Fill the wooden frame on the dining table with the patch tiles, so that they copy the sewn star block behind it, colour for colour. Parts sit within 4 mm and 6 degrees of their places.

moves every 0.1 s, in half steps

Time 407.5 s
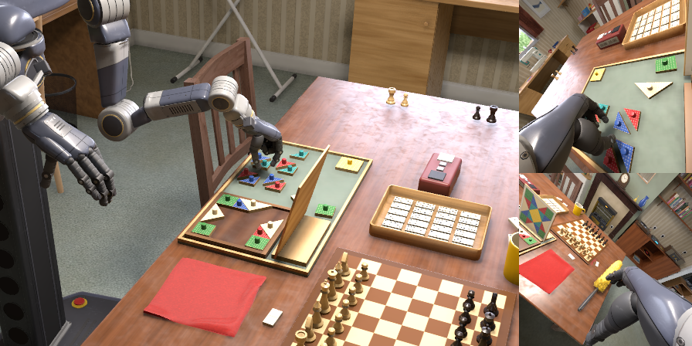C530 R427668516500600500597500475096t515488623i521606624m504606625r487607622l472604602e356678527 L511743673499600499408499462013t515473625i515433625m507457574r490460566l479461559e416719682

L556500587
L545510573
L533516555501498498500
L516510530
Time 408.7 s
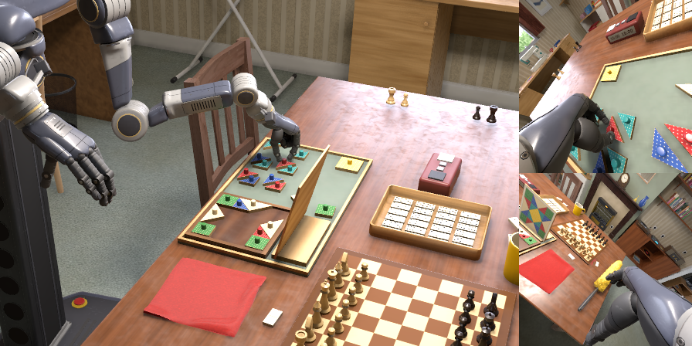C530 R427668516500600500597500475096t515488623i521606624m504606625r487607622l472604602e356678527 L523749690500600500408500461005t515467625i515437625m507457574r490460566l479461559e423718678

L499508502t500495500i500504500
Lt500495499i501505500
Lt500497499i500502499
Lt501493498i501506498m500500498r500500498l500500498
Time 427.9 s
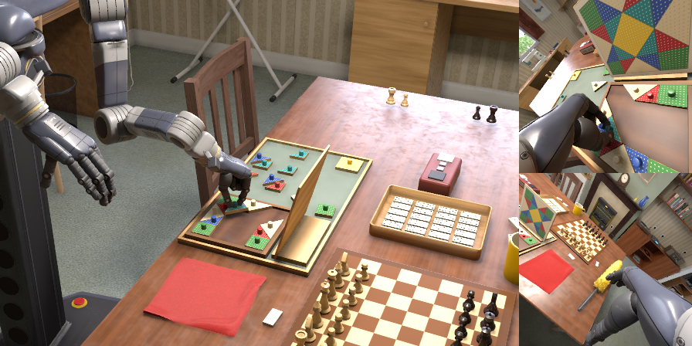C530 R427668516500600500597500475096t515488623i521606624m504606625r487607622l472604602e356678527 L491745627500600501408500460001t515465625i516443626m506456565r490459558l479460553e415717672

hold
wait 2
L501500503500498500500t502493498
L501506503
L501510503
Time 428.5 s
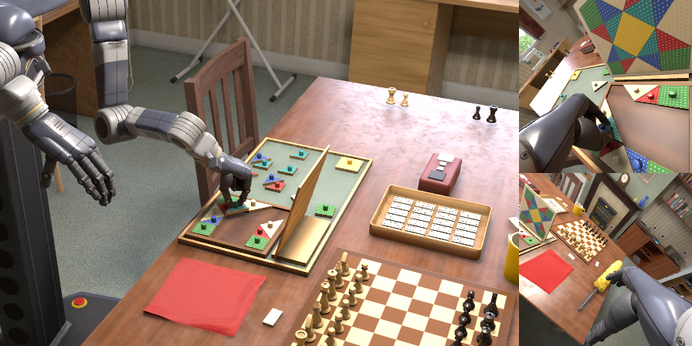C530 R427668516500600500597500475096t515488623i521606624m504606625r487607622l472604602e356678527 L491746627500600501409500459001t515465625i516443626m506456565r490459558l479460553e415717671

L499510504
L498508506
L496506507
L497504505
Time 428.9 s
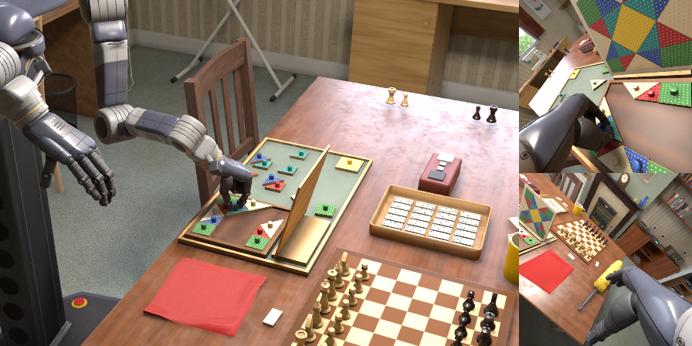C530 R427668516500600500597500475096t515488623i521606624m504606625r487607622l472604602e356678527 L491748628500600501409500459001t516465625i516443626m506456565r490459558l479460553e414717672

hold
hold
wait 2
L498498503498504499500
L498498503498506499500
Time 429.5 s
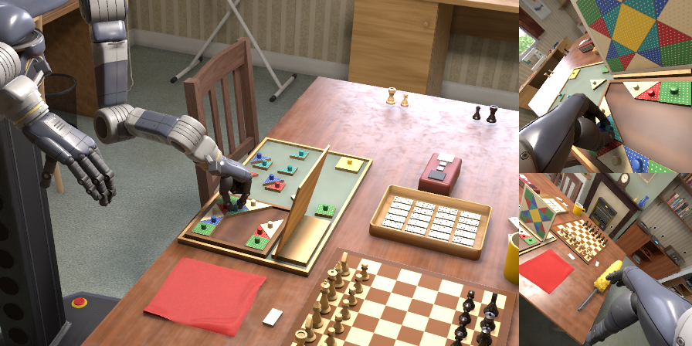C530 R427668516500600500597500475096t515488623i521606624m504606625r487607622l472604602e356678527 L491748628500600500408500460001t516465625i516443626m506456565r490459558l479460553e414718673

L496500502
hold
L499500502
hold
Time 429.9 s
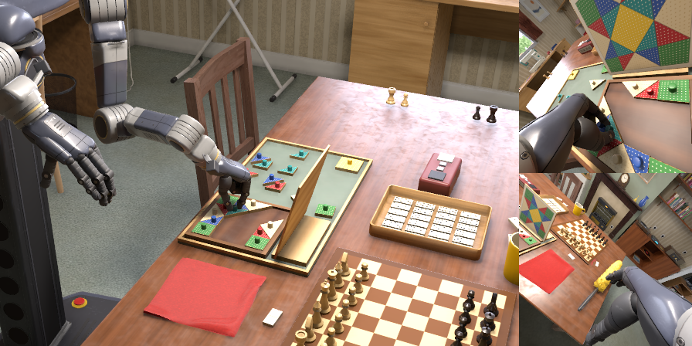C530 R427668516500600500597500475096t515488623i521606624m504606625r487607622l472604602e356678527 L491748628500600500408500461001t516465625i516443626m506456565r490459558l479460553e414718674

hold
Lt501494498i501506498
L499500502t500498499i500502499
Lt500501500i500499500
L499498502t500502500i500498500
Lt500503500i499496500
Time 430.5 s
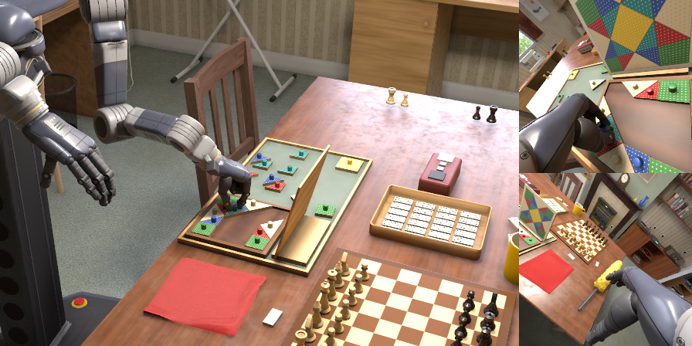C530 R427668516500600500597500475096t515488623i521606624m504606625r487607622l472604602e356678527 L491748628500600500408500461004t515467625i516442626m506456565r490459558l479460553e414718674

L499494502t500504500i499496500
L499482502t500506500i499492500m500500502r500500502l500500502
L501470503500502500500t500504500m500499504l500501504
L510476511500506500500m500500505r500503504
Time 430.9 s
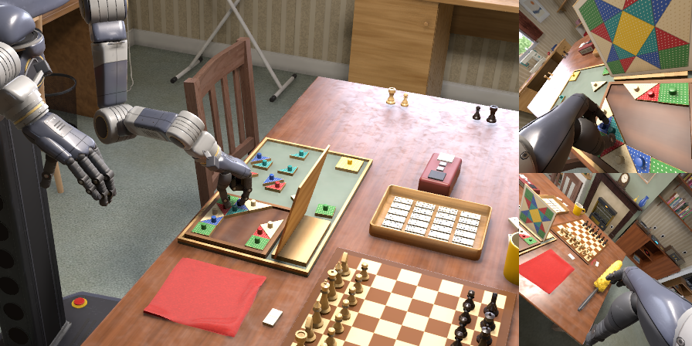C530 R427668516500600500597500475096t515488623i521606624m504606625r487607622l472604602e356678527 L491745628500600500408500462012t515473625i515435626m506456567r490459560l478460555e414717673

L520488520500512500500i500499500m500500503r500502504l500501504
L539494532500518500500m500500502l501501502
L559498538500522500500m500500502l501500502
L575498535500524500500r500499502
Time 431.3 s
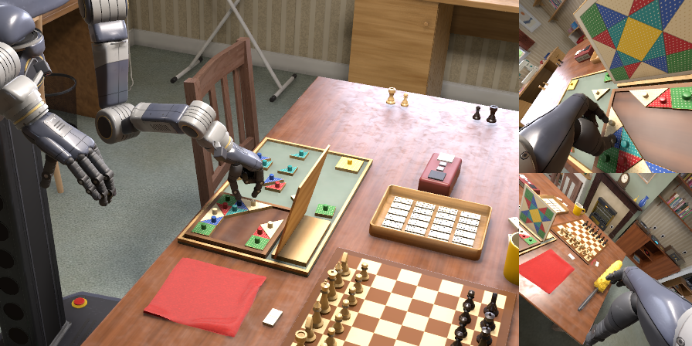C530 R427668516500600500597500475096t515488623i521606624m504606625r487607622l472604602e356678527 L500743634500600500403500474014t515473625i515433626m507456570r490461564l479461559e416718674

L585498527500522500500m500500502
L589500518500522500500m500500502
L591500507498524499500
L591498500498524499500m500500502r500500501
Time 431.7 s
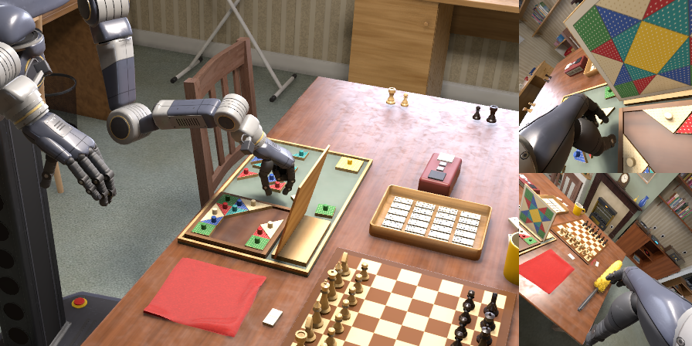C530 R427668516500600500597500475096t515488623i521606624m504606625r487607622l472604602e356678527 L519743638499600500400499491013t515473625i515433626m507456573r490460565l479461559e425715668

L591498493498522499500
L589498484499522497500e568462466
L586500482499522497500
L570506481498520499500
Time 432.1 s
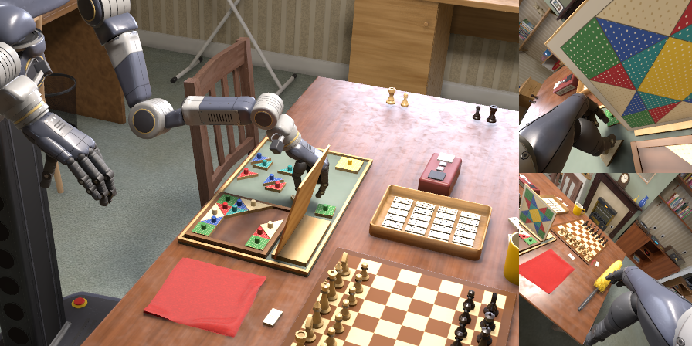C530 R427668516500600500597500475096t515488623i521606624m504606625r487607622l472604602e356678527 L539744635499600500400499508013t515473625i515434626m507456574r490460566l479461559e440706662

L552514486500516500500
L526510493
L506502499499502497500
hold
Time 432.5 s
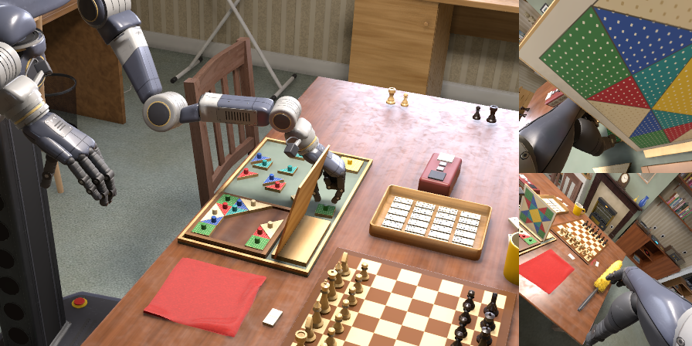C530 R427668516500600500597500475096t515488623i521606624m504606625r487607622l472604602e356678527 L547746633499600501401499516013t515473625i515434626m507456574r490460566l479461559e447702661

hold
hold
hold
L500512500t500494500i501507500
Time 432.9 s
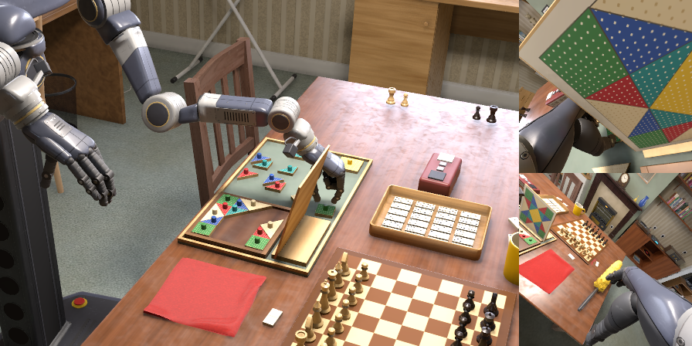C530 R427668516500600500597500475096t515488623i521606624m504606625r487607622l472604602e356678527 L546746633500600500401500516013t515473625i515434626m507456574r490460566l479461559e447703661

L502524501
L501522503t500494500i501507500
L499516502t499495500i500507500
L499508502t499495500i500506500
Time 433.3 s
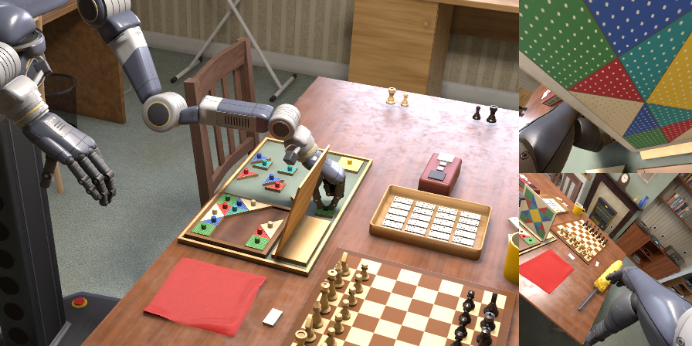C530 R427668516500600500597500475096t515488623i521606624m504606625r487607622l472604602e356678527 L547750633500600500401500516003t515467625i516442626m507456574r490460566l479461559e447703662

Lt500499500i501507500
Lt501495498i501505498m500501500r500500499
Lt501492497i501508497m500501497r500500497l500500497
hold
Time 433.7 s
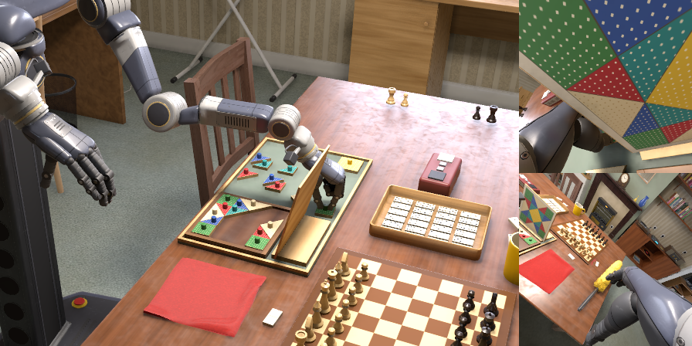C530 R427668516500600500597500475096t515488623i521606624m504606625r487607622l472604602e356678527 L547750633500600500401500516001t515466625i516443626m507457572r490460564l479461558e447703662

Lt501490497i502509497m500500497r500500497
Lt501491498m500500497r500500497l501500498
L499488502m500500497l501499498
L496474502
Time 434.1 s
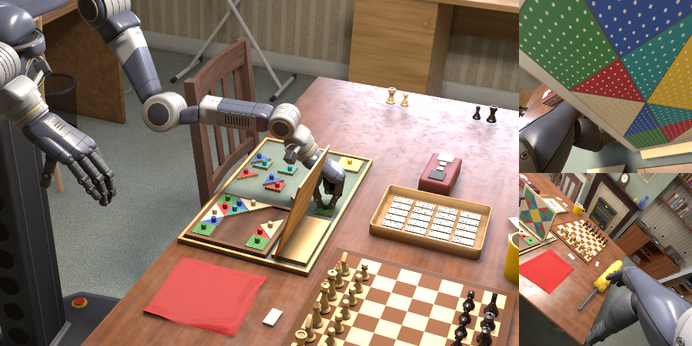C530 R427668516500600500597500475096t515488623i521606624m504606625r487607622l472604602e356678527 L547749633500600500401499515001t515466625i517443626m507457569r490460561l479460555e447703662

L487462508500502500500t500493498i500507498m500500497r500499498l500499498
L469460518500504500500m500499499
L445468529500506500500r500498499
L423478533500506500500t501493499i501508498r500499500l500500501
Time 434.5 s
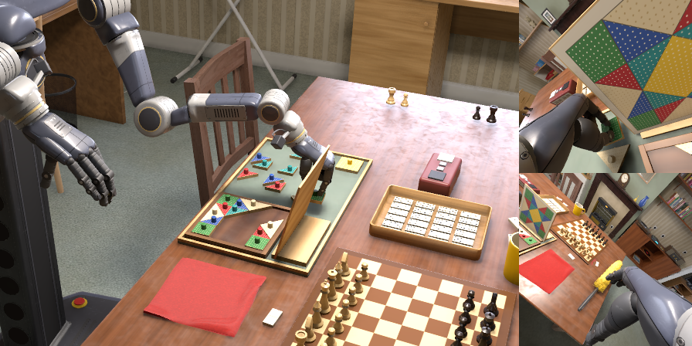C530 R427668516500600500597500475096t515488623i521606624m504606625r487607622l472604602e356678527 L540742636500600501402500518001t515466625i516443626m507456567r490459560l479459554e441707663

L408488521499506502500
L402496500499506502500t501492498i501509497
L419500466499506502500l500500499
L444502439500506500500t502491497i502510497m500500499r500500499
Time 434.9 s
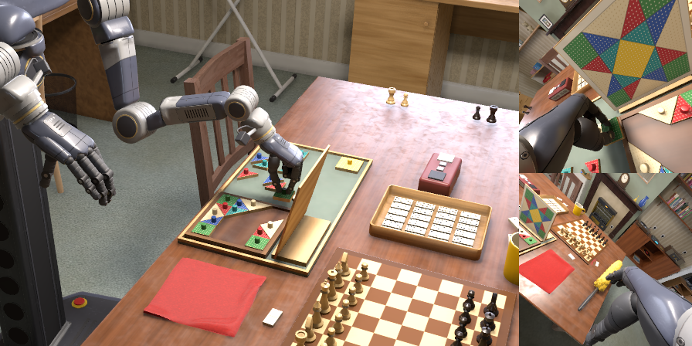C530 R427668516500600500597500475096t515488623i521606624m504606625r487607622l472604602e356678527 L520741634500600500403500523001t515466625i516443626m507456567r490459560l478459554e427714670

L471506443500506500500
L489512459499506502500t501492498i501508498
L496518481
L498522496t501493498
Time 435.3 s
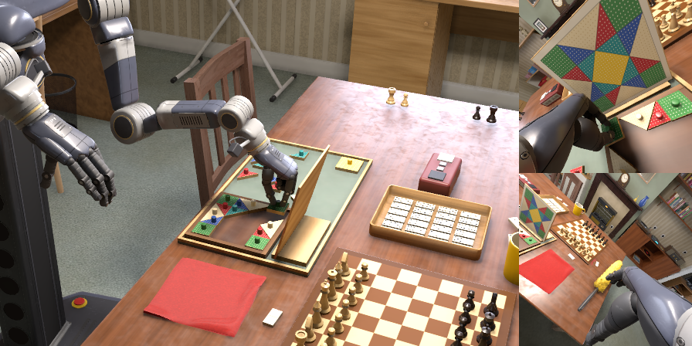C530 R427668516500600500597500475096t515488623i521606624m504606625r487607622l472604602e356678527 L517744626500600500403500526001t515466625i516443627m507456566r490459559l478459554e426714669

L498514503m500500501r500500501l501500501
L498504503t500493498
hold
hold
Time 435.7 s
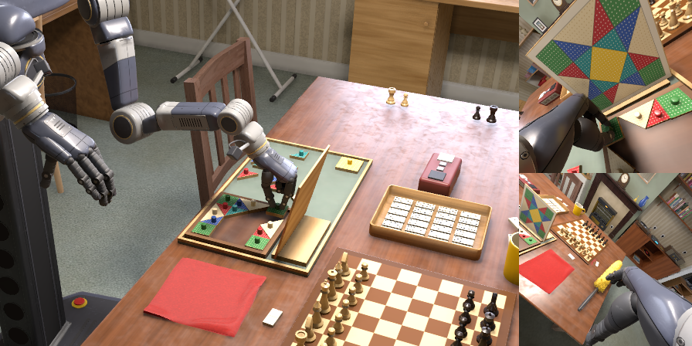C530 R427668516500600500597500475096t515488623i521606624m504606625r487607622l472604602e356678527 L517745626500600500403500526001t515466625i516443627m507456567r490459560l479459554e426715669

hold
L501498503499506494500
L501500503497512491500
L499506504497510493500
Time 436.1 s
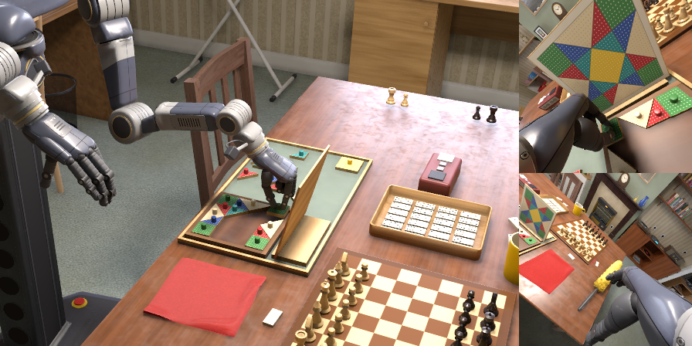C530 R427668516500600500597500475096t515488623i521606624m504606625r487607622l472604602e356678527 L517746626504600499405504531001t515466625i516443627m507456567r490459560l479459555e425715671

L498510503
L499510502
L501508503
L501504503
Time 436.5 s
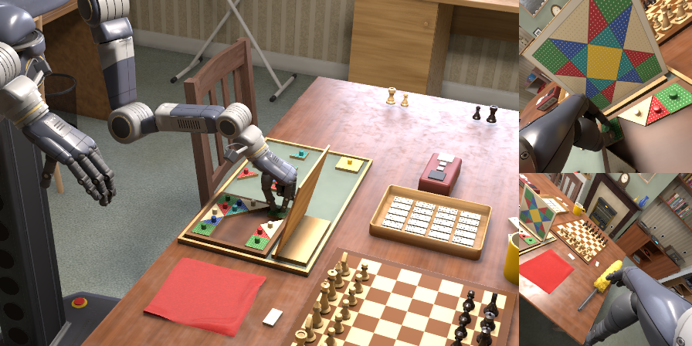C530 R427668516500600500597500475096t515488623i521606624m504606625r487607622l472604602e356678527 L518748626504600498405504532001t515466625i516443627m507456567r490459560l479459555e424716672

L499502502
L499500502
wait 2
L499500502t501495499i501505498
Lt500499500i500502500
Lt500501500i500499500
